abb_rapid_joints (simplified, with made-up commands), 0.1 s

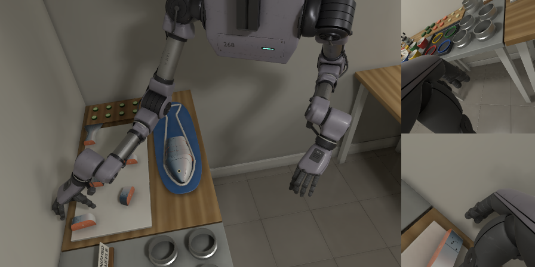R joints 19 16 64 -14 -59 55, 549 -488 99, 0 1 -100, 61 -79 -1, 94, tips 15 -9 124, 25 99 126, 5 102 126, -11 40 66, -27 37 60. L joints -45 5 139 19 -60 -26, 220 235 150, 0 0 -100, -90 43 0, 96, tips 15 12 123, 26 -105 124, 5 -106 125, -16 -106 122, -40 -102 103. Torso joints 710. Base. Camera 967 214 1027, -67 -31 -68, -35 93 -8
T_ROB_R: MoveAbsJ [18.8,15.8,63.8,-14.2,-59.4,54.9], v10, fine, tool0;
T_ROB_R: g_MoveTo 94.4;
T_ROB_R: Set_thumb [14.7,-8.7,124.1];
T_ROB_R: Set_index [25.2,98.8,126.5];
T_ROB_R: Set_middle [5.0,102.5,125.5];
T_ROB_R: Set_ring [-11.3,40.1,65.9];
T_ROB_R: Set_little [-27.0,37.5,59.9];
T_ROB_L: MoveAbsJ [-45.4,4.7,139.4,18.5,-59.8,-25.9], v10, fine, tool0;
T_ROB_L: g_MoveTo 96.0;
T_ROB_L: Set_thumb [15.0,12.0,123.1];
T_ROB_L: Set_index [25.9,-105.4,124.4];
T_ROB_L: Set_middle [5.0,-106.2,125.3];
T_ROB_L: Set_ring [-16.1,-106.3,121.7];
T_ROB_L: Set_little [-39.7,-102.0,103.2];
Set_torso [709.8];
Set_base [0.0,0.0,0.0];

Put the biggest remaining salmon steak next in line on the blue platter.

T_ROB_R: MoveAbsJ [19.7,15.2,62.4,-15.9,-59.4,56.8], v80, fine, tool0;
T_ROB_R: g_MoveTo 94.2;
T_ROB_R: Set_thumb [14.8,-8.4,123.9];
T_ROB_R: Set_index [25.3,102.6,125.2];
T_ROB_R: Set_middle [5.0,102.3,125.5];
T_ROB_R: Set_ring [-11.5,40.2,65.1];
T_ROB_R: Set_little [-27.2,38.0,59.5];
T_ROB_L: MoveAbsJ [-45.4,4.7,139.4,18.6,-59.9,-25.8], v10, fine, tool0;
Set_base [0.0,0.1,0.0];
